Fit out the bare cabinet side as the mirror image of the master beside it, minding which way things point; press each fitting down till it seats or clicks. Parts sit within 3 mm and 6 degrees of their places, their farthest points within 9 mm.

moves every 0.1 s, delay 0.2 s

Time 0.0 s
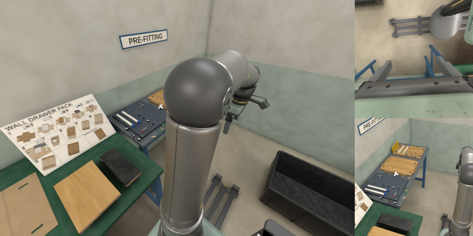C539 R561604363500600500437500423110e507524294

hold
B500498500
B500491500
B500483500
B500474500
B500466500
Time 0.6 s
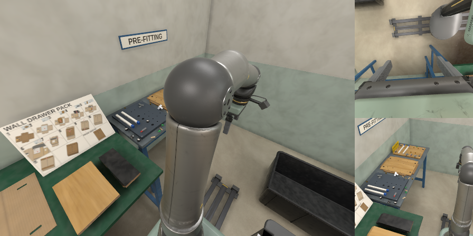C539 R561604363500600500437500423110e507524294

B500458499
B500452499
B500446500
B500441500
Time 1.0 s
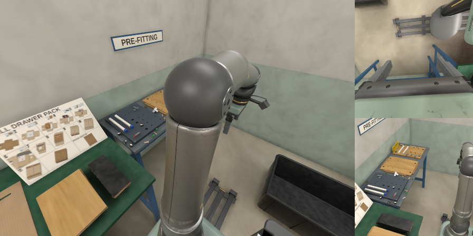C539 R561604363500600500437500423110e505524292

B500437499
B500434499
B500432500
B500431500
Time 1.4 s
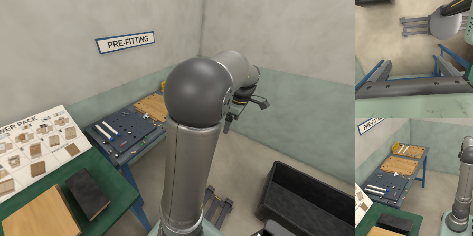C539 R561604363500600500437500423110e507524294

B500431499
B500432499
B500434500
B500438500
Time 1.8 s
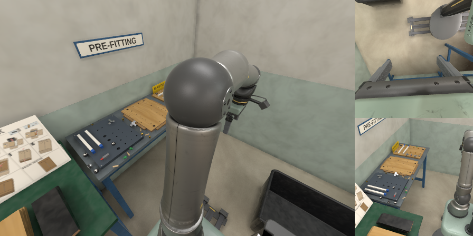C539 R561604363500600500437500423110e504524291

B500442499
B500447499
B501453500
B501460500
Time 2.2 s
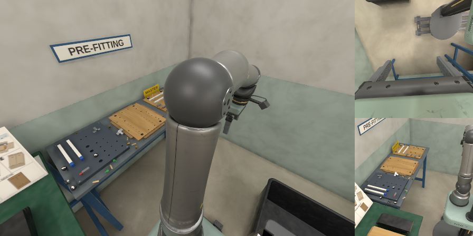C539 R561604363500600500437500423110e507524294

B500468500
B500476500
B500484500
B500493500
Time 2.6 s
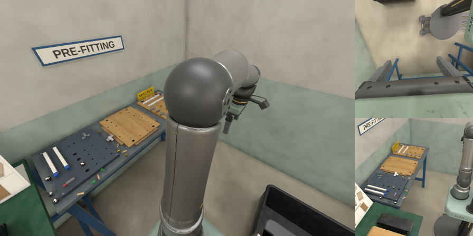C539 R561604363500600500437500423110e506524293

hold
hold
hold
hold
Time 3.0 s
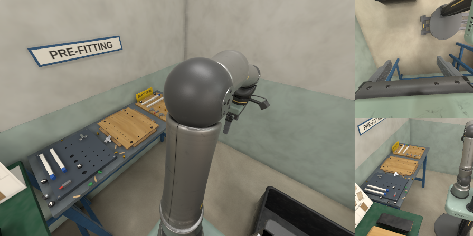C539 R561604363500600500437500423110e507524294

R495497500500499500460
R488494501501497499460
R472497503503492498460
R455504505504488498460
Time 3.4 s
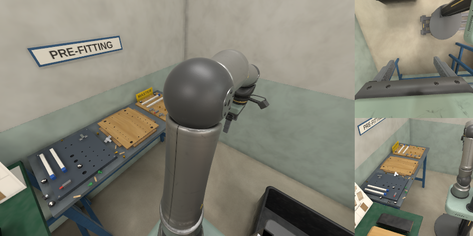C539 R559603363501600501438501421070e507523291

R445508506505486497463
R441511506505484496500
R440512506505484495500
R440513507504484495500
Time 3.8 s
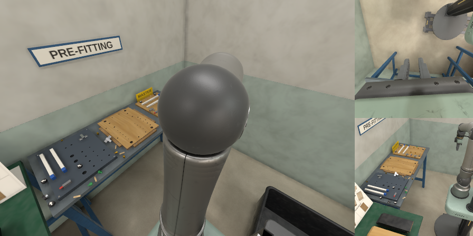C539 R536606366505600508456509411021e507522279

R440514507504484496500
R441514506504484496500
R441514506504485495500
R441514507504485494500
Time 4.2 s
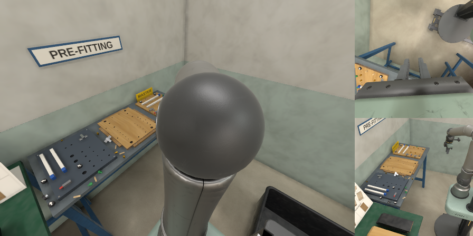C539 R513611369509598515477517404021e506522275

R440515507504484494500
R440515506504484494500
R441515506503485493500
R441515506503485493500
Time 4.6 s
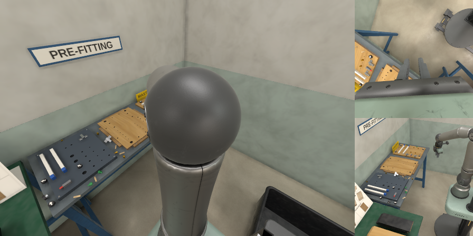C539 R484618372514596525505524403021e501522280

R441516507503485493500
R441516506503485493500
R441516507503486492500
R441515506503486492500
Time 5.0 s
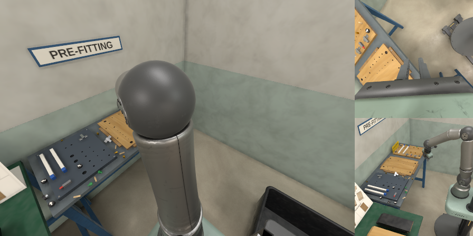C539 R457625375519593532530526408021e490524291

R441516506502485492500
R441516506502485491500
R441516507502486491500
R441516507502486491500
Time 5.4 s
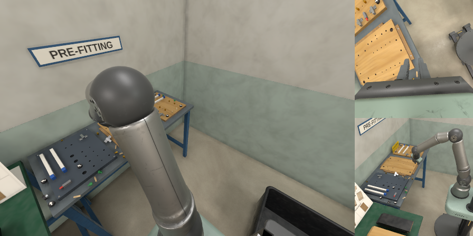C539 R431632378523589540553523418021e473531302

R442516507502486491500
R441516506502487490500
R441516506502487490500
R441516506502487490500
